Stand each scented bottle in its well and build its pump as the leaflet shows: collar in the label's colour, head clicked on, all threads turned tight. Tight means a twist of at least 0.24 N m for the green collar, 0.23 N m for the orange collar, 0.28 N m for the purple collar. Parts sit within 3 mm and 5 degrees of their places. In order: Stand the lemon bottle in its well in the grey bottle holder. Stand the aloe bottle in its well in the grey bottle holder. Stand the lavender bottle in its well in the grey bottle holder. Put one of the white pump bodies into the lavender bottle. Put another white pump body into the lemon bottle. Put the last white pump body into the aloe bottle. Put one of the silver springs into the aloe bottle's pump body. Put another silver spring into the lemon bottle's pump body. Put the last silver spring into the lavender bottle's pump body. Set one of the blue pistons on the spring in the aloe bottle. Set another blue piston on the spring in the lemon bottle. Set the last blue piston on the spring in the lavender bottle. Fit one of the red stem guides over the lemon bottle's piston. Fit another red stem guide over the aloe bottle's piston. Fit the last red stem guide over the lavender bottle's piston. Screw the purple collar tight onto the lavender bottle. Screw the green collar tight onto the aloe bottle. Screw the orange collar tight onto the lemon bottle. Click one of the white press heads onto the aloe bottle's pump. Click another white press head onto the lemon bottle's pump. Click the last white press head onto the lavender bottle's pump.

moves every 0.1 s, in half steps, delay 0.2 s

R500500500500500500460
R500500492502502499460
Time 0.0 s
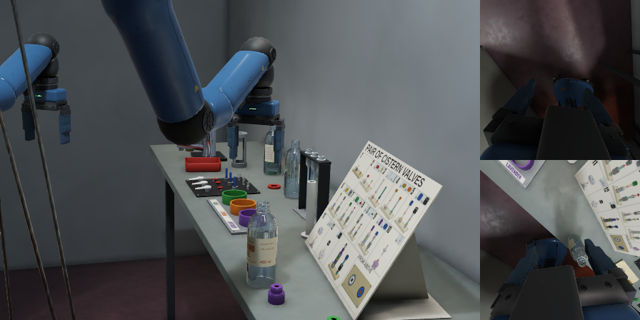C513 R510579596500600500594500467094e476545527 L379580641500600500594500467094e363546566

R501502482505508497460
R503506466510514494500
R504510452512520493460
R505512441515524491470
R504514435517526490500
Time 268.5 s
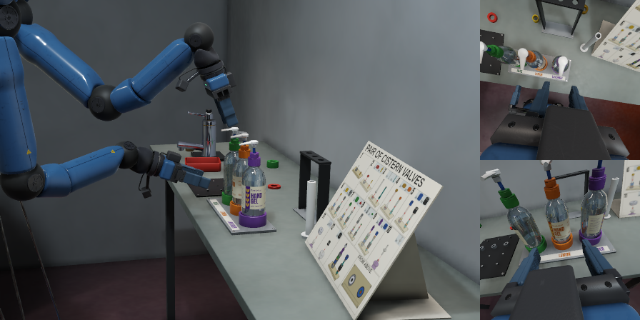C513 R477613677591534524526500403084e377594598 L497570655535593510525500403040e412558670

L560516517500500502500
L554514514500500502500
L539508510
L523504506
L510502502
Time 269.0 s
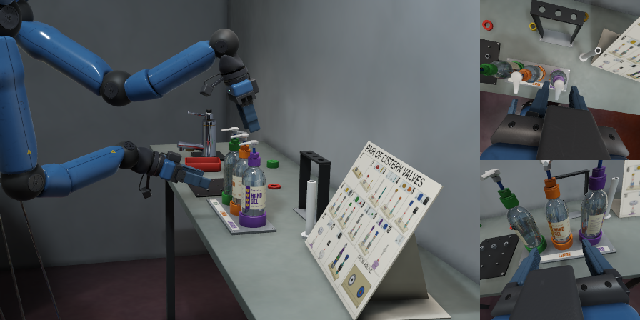C513 R478613677591534524526500403084e377594598 L511574659532594509526500404040e420548672

hold
hold
hold
hold
L500516500
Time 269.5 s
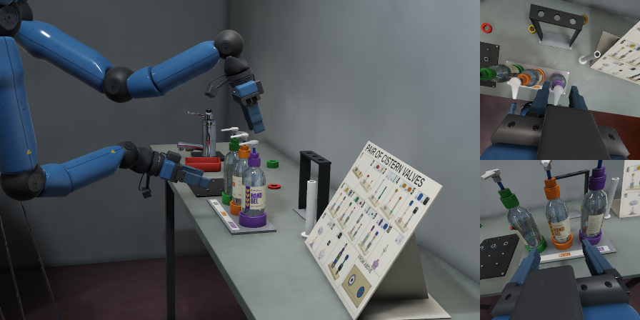C513 R477613677591534524526500403084e377594598 L512574659533594509526500403040e420547673

L498532500
L498538501500498500500
L498534501
L498522500
hold
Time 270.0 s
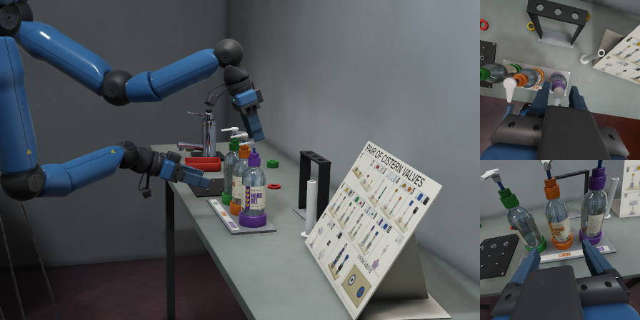C513 R477613677591534524526500403084e377594598 L512582660533594509527500404040e419550673

hold
L500498500500500500473
hold
hold
hold
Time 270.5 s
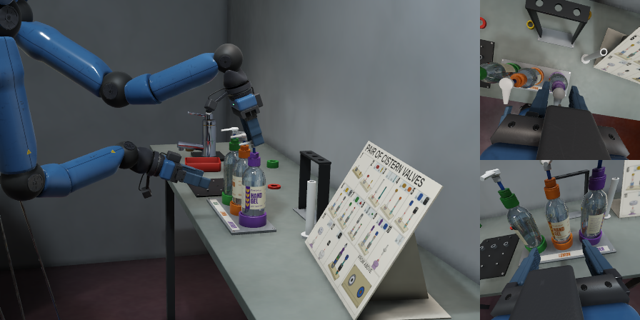C513 R477613677591534524526500403084e377594598 L512583659533594509527500404040e418550673

hold
hold
hold
L500498500
L500496500500500502500
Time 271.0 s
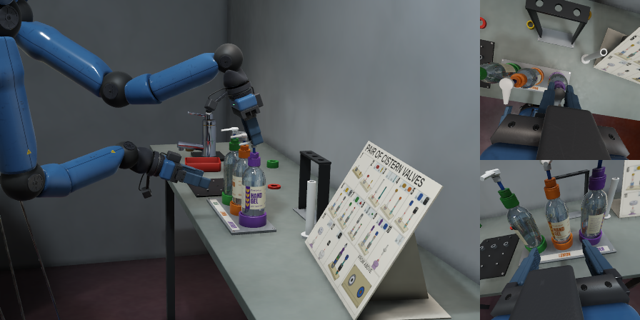C513 R477613677591534524526500403084e377594598 L512583660533594509527500404022e418550673

L502498500498502508500
L504500501496502516500
L502504500495502511500
L500506500
L498506500500500500500
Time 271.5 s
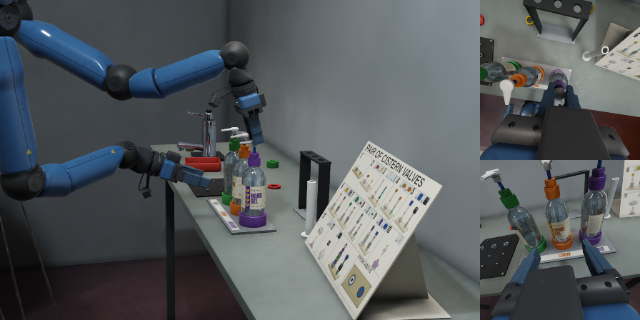C513 R477613677591534524526500403084e377594598 L513582660526596507526500403022e422544674

L498504500500500500518
hold
hold
hold
L500502500
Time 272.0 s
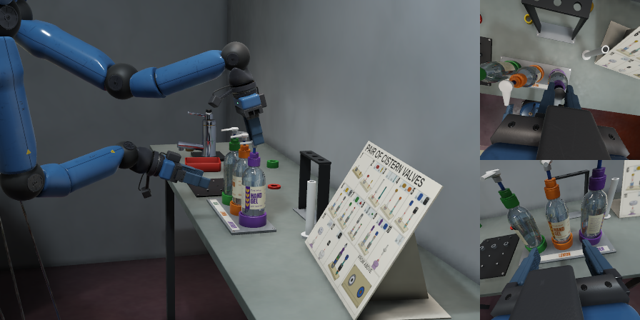C513 R477613677591534524526500403084e377594598 L513583660526596506526499403026e422545674

hold
L498494500
L498482500
L500468500
L500454500
